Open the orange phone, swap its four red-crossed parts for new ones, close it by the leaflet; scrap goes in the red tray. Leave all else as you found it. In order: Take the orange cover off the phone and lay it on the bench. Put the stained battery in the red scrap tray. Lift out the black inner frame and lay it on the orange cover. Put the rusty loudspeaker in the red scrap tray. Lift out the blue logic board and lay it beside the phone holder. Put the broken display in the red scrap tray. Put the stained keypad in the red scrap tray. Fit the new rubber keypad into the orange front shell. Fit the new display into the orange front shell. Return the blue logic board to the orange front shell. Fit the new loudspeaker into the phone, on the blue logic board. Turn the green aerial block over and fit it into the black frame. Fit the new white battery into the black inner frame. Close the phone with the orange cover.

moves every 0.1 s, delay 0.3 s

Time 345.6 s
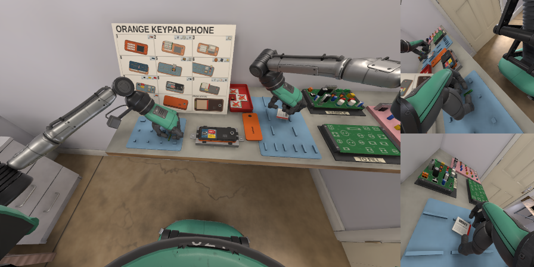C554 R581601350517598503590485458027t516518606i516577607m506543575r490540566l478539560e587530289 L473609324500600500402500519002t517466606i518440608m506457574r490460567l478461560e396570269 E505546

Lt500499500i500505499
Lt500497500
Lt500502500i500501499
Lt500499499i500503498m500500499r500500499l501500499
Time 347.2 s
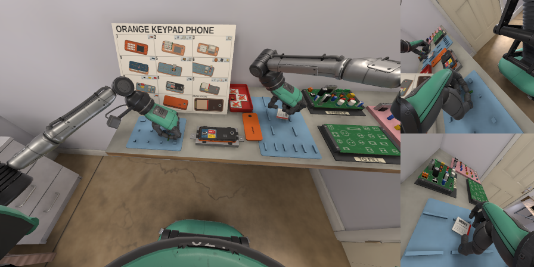C554 R581601350517598503590485458027t516518606i516577607m506543575r490540566l478539560e587530289 L473608324500600500402500519000t517463606i519448608m506456566r490459559l478459553e396570270 E505546

L510478500500499500500
L518472501500498500500
L533479502500496499500
L546490503500495499500
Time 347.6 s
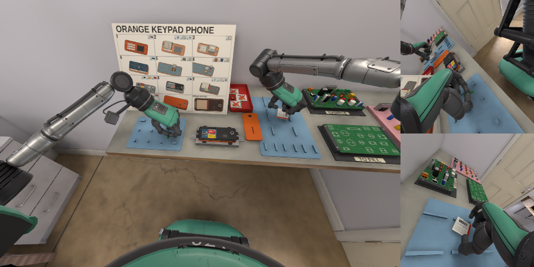C554 R581601350517598503590485458027t516518606i516577607m506543575r490540566l478539560e587530289 L475602324500600500402500519000t517463606i519448608m506456565r490458558l478459553e397569272 E505546

L549497503500494500500
L544500502500495500500
L530506501500497500500
L515511501500498499500
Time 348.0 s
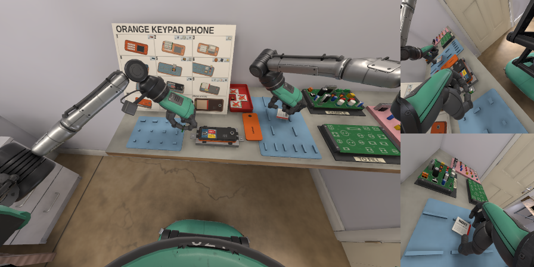C554 R581601350517598503590485458027t516518606i516577607m506543575r490540566l478539560e587530289 L494596325500600500401500511000t517463606i519448608m506456565r490458558l478459553e407571280 E505546

L506508500
L502504500
hold
hold
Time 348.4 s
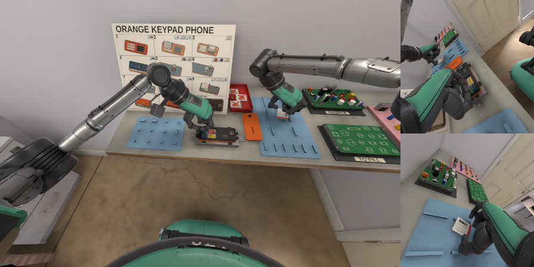C554 R581601350517598503590485458027t516518606i516577607m506543575r490540566l478539560e587530289 L501600325500600499400501509000t517463606i519448608m506456565r490458558l478459553e413573282 E505546

L500500499
hold
hold
hold
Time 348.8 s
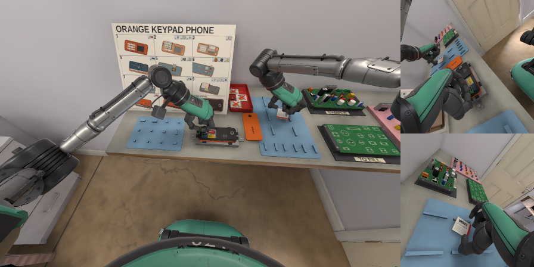C554 R581601350517598503590485458027t516518606i516577607m506543575r490540566l478539560e587530289 L501600325501600499400501509000t517463606i519448608m506456565r490458558l478459553e413574282 E505546

L501502500500495500500
L501504500500491500500
L501505500
L501504500501498500500
hold
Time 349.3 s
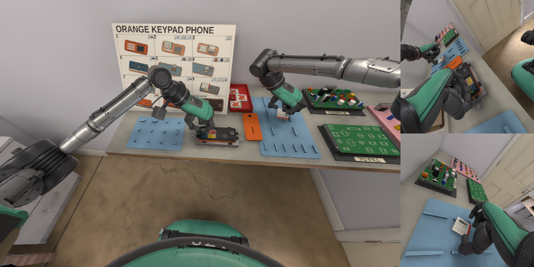C554 R581601350517598503590485458027t516518606i516577607m506543575r490540566l478539560e587530289 L501601325501600499400501504000t517463606i519448608m506456565r490458558l478459553e412574281 E505546

hold
L499500500
hold
hold
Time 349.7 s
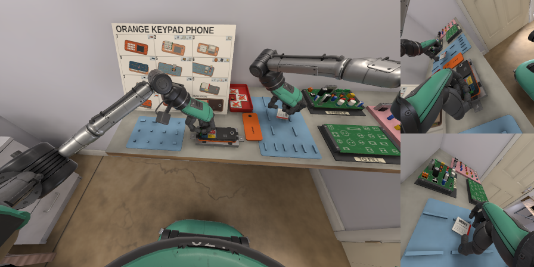C554 R581601350517598503590485458027t516518606i516577607m506543575r490540566l478539560e587530289 L501602325501600500400501500000t517463606i519448608m506456565r490458558l478459553e412575280 E505546

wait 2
L500500500
L500501500
hold
L500501499
L499501498
hold
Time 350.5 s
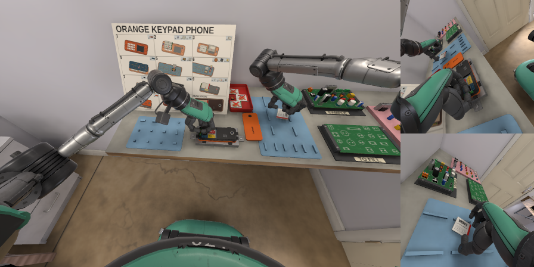C554 R581601350517598503590485458027t516518606i516577607m506543575r490540566l478539560e587530289 L501603325501600500400501500000t517463606i519448608m506456565r490458558l478459553e412575280 E505546

hold
L500501500
L500501501
hold
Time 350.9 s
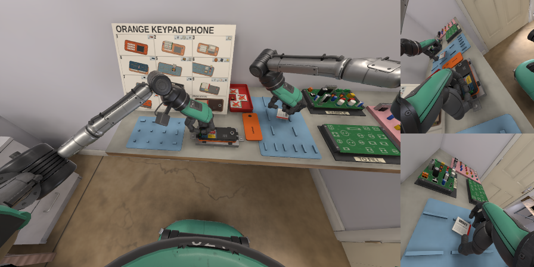C554 R581601350517598503590485458027t516518606i516577607m506543575r490540566l478539560e587530289 L501603325501600500400501500000t517463606i519448608m506456565r490458558l478459553e412575280 E505546

L500501502
Lt502497499
hold
hold
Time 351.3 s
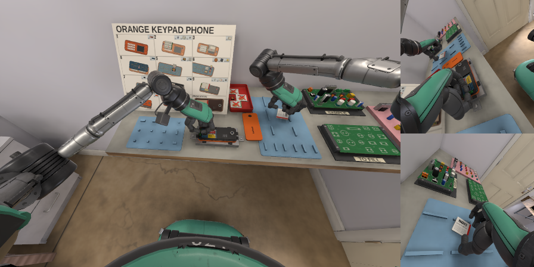C554 R581601350517598503590485458027t516518606i516577607m506543575r490540566l478539560e587530289 L501603326501600500400501500000t517463606i519448608m506456565r490458558l478459553e412575280 E505546

L501500500
hold
L502500500
hold
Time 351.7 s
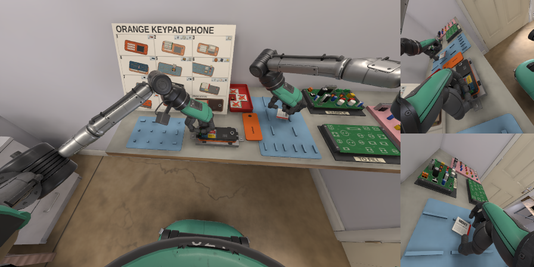C554 R581601350517598503590485458027t516518606i516577607m506543575r490540566l478539560e587530289 L501603326501600500400501500000t518464606i519448608m506456565r490458558l478459553e412575280 E505546

L501501499
hold
hold
L501500498
L501500497
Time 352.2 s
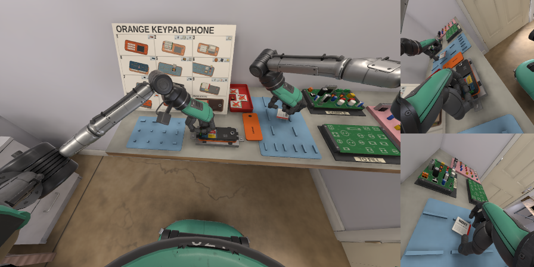C554 R581601350517598503590485458027t516518606i516577607m506543575r490540566l478539560e587530289 L502603326501600500400501500000t518464607i519448608m506456565r490458558l478459553e412575280 E505546

hold
hold
L500501499
L500501500
hold
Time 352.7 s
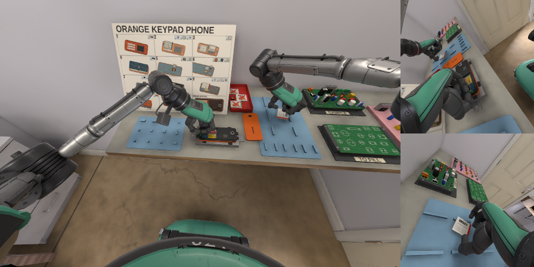C554 R581601350517598503590485458027t516518606i516577607m506543575r490540566l478539560e587530289 L501603325501600500400501500000t518464607i519448608m506456565r490458558l478459553e412575280 E505546

L500500500
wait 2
Lt500498499i500501499
Lt499500500i500501500
Lt500501500i500499500
Lt500502500i500498500
Lt501503500i500497500
Lt500504500i499496500
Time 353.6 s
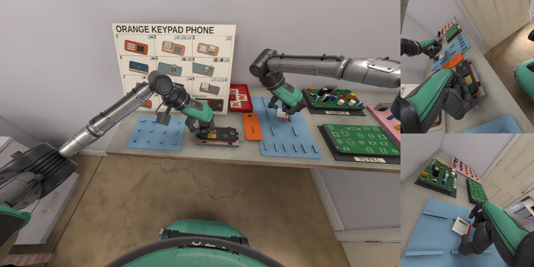C554 R581601350517598503590485458027t516518606i516577607m506543575r490540566l478539560e587530289 L501603325501600500400501500000t518465607i519448608m506456565r490458558l478459553e412575280 E505546

Lt500505500i499492500m500501504r500500502l501501502
Lt499503500m500500506l501502503
Lt499500500m500500506r501503504l500501502
Lt500498500m500500505r501502504l500500502
L500499500t500498500l500500502
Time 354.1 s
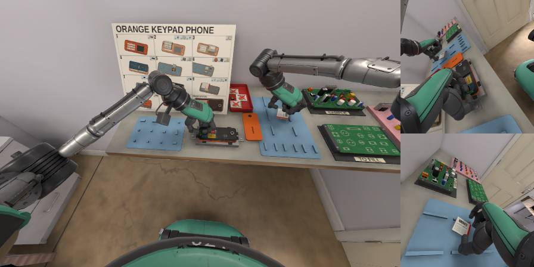C554 R581601350517598503590485458027t516518606i516577607m506543575r490540566l478539560e587530289 L501603325501600500400501500005t518469607i519441608m506457567r490459559l479460554e412575280 E505546

L500496500m500500502r500500502
L500493501r499500502l500500502
L500491503
L500491505r500499501l500500502
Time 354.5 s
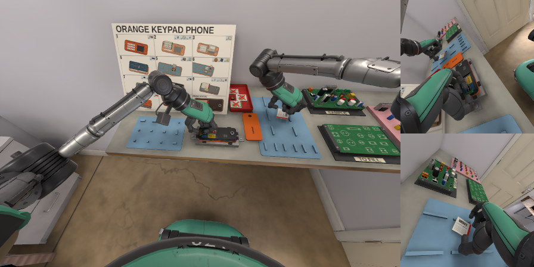C554 R581601350517598503590485458027t516518606i516577607m506543575r490540566l478539560e587530289 L501603325501600500400501500005t518468607i518438608m506457573r491461564l478461557e412575280 E505546

L501490506r500499501
L501491505
L500495503l501500500
hold
